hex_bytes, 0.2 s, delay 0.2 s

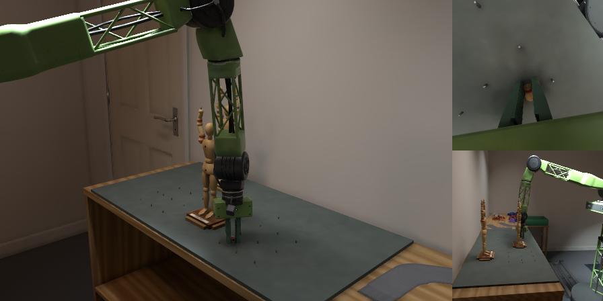R 27 636 1184, 3 99 -14, -98 0 -19, 16. Base. Camera 1487, 0 28 96, 100 -1 0

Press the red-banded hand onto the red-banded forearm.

8018007E7800800800FFF800800800
